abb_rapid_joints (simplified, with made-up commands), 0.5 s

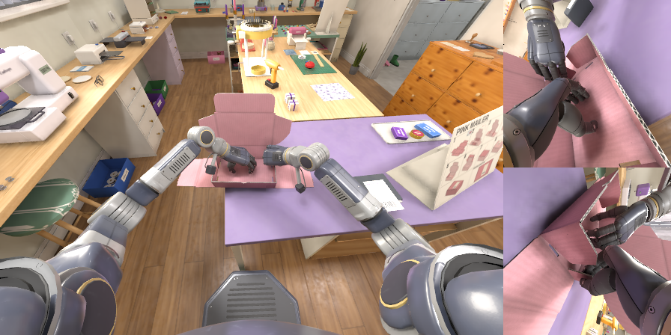R joints 47 46 -76 96 47 -53 -62, 570 -105 846, 68 -13 -72, 11 99 -8, 0, tips 15 37 124, 20 51 125, 3 52 126, -13 51 122, -27 49 109. L joints 26 55 -66 74 75 -70 -57, 534 29 818, 15 -1 -99, -3 100 -1, 53, tips 14 -16 124, 20 -83 125, 4 -84 125, -13 -85 122, -28 -87 109. Torso joints 519. Base. Head -2 51. Camera 106 -3 1375, 62 -2 -78, -3 -100 0
T_ROB_R: MoveAbsJ [46.9,46.0,-76.4,96.3,46.7,-52.9,-62.4], v10, fine, tool0;
T_ROB_R: g_MoveTo 0.0;
T_ROB_R: Set_thumb [14.9,36.9,124.1];
T_ROB_R: Set_index [20.3,50.6,125.0];
T_ROB_R: Set_middle [3.4,51.5,125.9];
T_ROB_R: Set_ring [-13.1,51.3,122.2];
T_ROB_R: Set_little [-27.4,49.3,109.0];
T_ROB_L: MoveAbsJ [26.2,55.2,-66.1,73.9,75.2,-70.2,-56.8], v10, fine, tool0;
T_ROB_L: g_MoveTo 52.8;
T_ROB_L: Set_thumb [13.7,-15.7,124.0];
T_ROB_L: Set_index [20.5,-82.9,125.1];
T_ROB_L: Set_middle [4.0,-84.1,125.3];
T_ROB_L: Set_ring [-12.9,-84.6,121.7];
T_ROB_L: Set_little [-27.6,-86.9,109.2];
Set_torso [519.4];
Set_base [0.0,0.0,0.0];
Set_head [-1.6,51.3];

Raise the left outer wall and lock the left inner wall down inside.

T_ROB_R: MoveAbsJ [59.8,33.6,-88.0,100.7,31.8,-36.6,-69.8], v150, fine, tool0;
T_ROB_R: Set_thumb [16.2,46.7,120.4];
T_ROB_R: Set_index [20.1,46.8,123.5];
T_ROB_R: Set_middle [3.9,47.0,123.7];
T_ROB_R: Set_ring [-12.3,47.3,120.4];
T_ROB_R: Set_little [-27.1,49.4,108.7];
T_ROB_L: MoveAbsJ [26.1,54.4,-66.5,72.5,75.1,-69.7,-58.2], v20, fine, tool0;
T_ROB_L: g_MoveTo 58.4;
T_ROB_L: Set_thumb [14.9,-11.0,124.6];
T_ROB_L: Set_index [20.6,-83.0,125.9];
T_ROB_L: Set_middle [4.0,-84.3,125.3];
T_ROB_L: Set_ring [-12.8,-84.8,121.7];
T_ROB_L: Set_little [-27.5,-86.9,109.2];
Set_base [0.1,0.1,0.0];
